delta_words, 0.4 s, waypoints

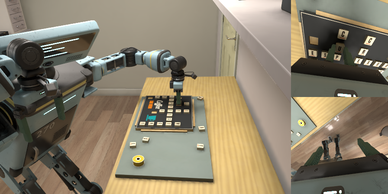R -306 370 618, 0 100 0, -47 0 -88, 110. L 135 649 1265, 0 100 -2, -14 -2 -99, 26. Base. Camera 1505, -3 44 90, 100 7 0

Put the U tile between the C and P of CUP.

R right 0 L down 8 near 1 tipleft 1 close 26 B500500500
